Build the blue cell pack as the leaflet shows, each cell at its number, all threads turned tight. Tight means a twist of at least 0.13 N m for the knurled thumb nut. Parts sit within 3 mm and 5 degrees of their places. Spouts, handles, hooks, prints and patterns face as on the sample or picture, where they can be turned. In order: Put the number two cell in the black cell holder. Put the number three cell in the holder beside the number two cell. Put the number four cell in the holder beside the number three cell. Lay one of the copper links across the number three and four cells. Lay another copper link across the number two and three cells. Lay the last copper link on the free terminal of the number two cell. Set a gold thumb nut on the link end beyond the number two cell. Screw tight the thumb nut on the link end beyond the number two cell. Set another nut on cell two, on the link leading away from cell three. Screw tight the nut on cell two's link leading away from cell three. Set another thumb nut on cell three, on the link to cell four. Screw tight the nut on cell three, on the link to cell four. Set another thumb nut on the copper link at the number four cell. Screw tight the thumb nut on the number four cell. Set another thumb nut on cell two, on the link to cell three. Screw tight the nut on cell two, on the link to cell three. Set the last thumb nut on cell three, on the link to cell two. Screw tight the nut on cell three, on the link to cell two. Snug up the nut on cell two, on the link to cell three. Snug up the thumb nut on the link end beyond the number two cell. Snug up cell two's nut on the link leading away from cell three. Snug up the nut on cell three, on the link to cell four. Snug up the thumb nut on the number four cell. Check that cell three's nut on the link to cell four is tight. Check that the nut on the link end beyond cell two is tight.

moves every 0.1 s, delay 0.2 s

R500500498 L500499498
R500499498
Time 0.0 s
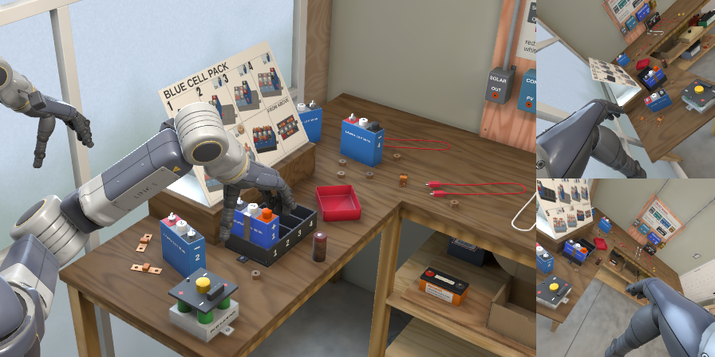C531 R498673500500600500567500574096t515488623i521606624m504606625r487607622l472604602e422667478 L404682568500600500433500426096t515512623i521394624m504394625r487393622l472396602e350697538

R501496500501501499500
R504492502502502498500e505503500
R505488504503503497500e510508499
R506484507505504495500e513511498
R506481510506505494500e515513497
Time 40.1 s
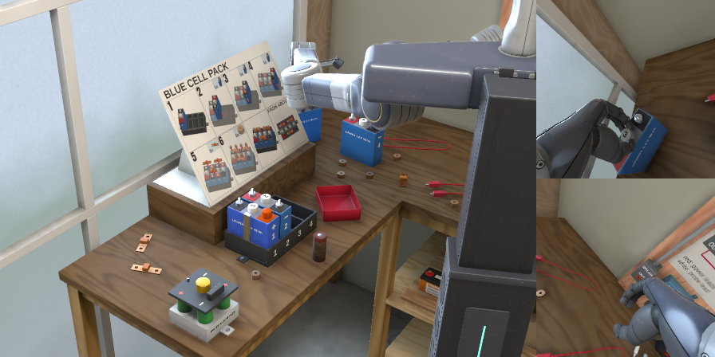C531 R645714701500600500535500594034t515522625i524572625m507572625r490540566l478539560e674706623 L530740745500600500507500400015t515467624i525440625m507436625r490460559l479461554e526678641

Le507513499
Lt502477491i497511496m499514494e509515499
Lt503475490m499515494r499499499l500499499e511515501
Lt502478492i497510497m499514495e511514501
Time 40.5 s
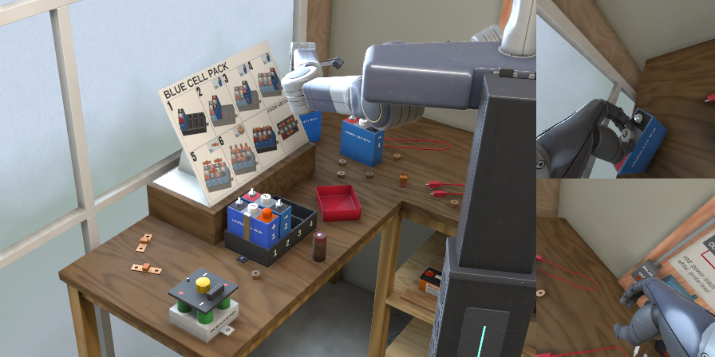C531 R644714701500600500535500594034t515522625i524572625m507572625r490540566l478539560e674706623 L530740745500600500507500400015t515467624i525440625m507436625r491459557l479460552e526680641

Lt502479493i497509497m499513495r499499499e512513501
Lt502478491i497511496m499514494r500498499l500499500e513512502
Lt502482494i498509497m499512495e514511502
Lt502479492i498511496m499514494e514509503
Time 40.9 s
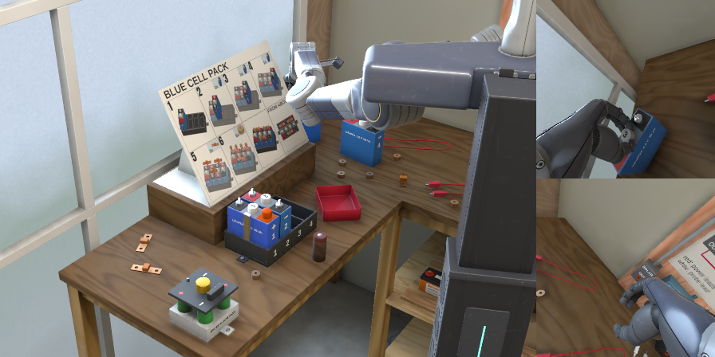C531 R645714701500600500535500594034t515522625i524572625m507572625r490540566l478539560e674706623 L530740745501600500507500400015t515468624i524439625m507436625r490458556l478459551e530687640

Lt502482494i499509497m499512495e515508503
Le515507503
Lt502480493e515506504
Lt501482493e516505504
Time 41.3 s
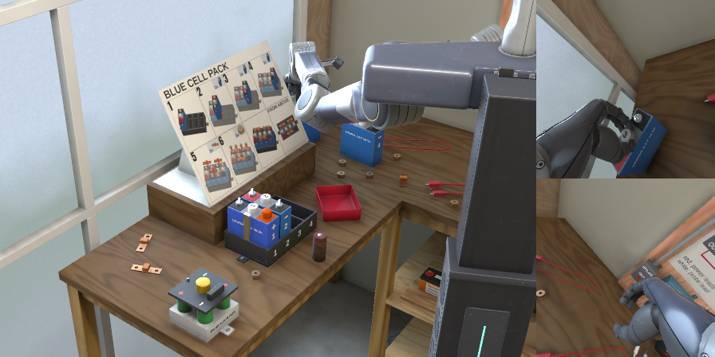C531 R645714701500600500535500594034t515522625i524572625m507572625r490540566l478539560e674706623 L530740745501600500507500400015t515468624i524439625m506436625r490457556l478458551e535692641

Lt501479492i497510496m500513494e517504505
Lt501482493i498508497m500512495e516503505
Lt501482494e516501505
Lt501480493i498509497m499513495e516500505
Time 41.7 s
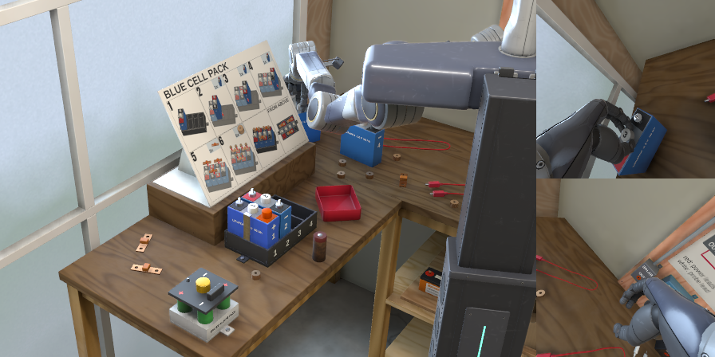C531 R644714701500600500535500594034t515522625i524572625m507572625r490540566l478539560e674706623 L530740745501600500507500400015t516468624i524439625m506436625r490457556l478458551e542695642

Lt502477492i498511497m499514495e516499505
Lt501479493i498510497m499513495e516498506
Lt502478491i498511496m500514494e515496506
Lt501482494i498508497m500512495e515495506
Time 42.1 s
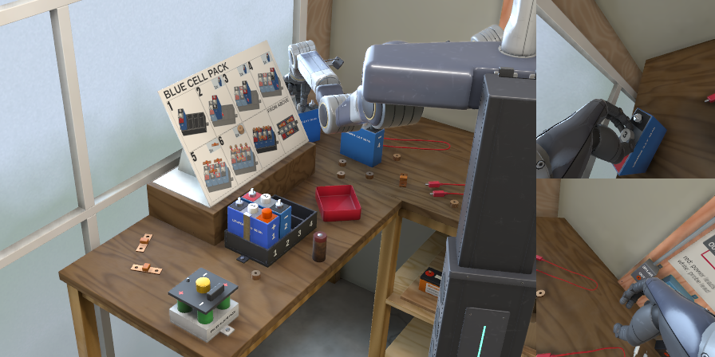C531 R644714701500600500535500594034t515522625i524572625m507572625r490540566l478539560e674706623 L530740745501600500507500400015t515468624i524439625m506436625r490457556l478458551e548696644

Lt501479492i498510496m500514494e515494506
Lt502477491i498511496m500515494e514493506
Lt502474489i497513496m500516493e513492506
Li497512496e513491506
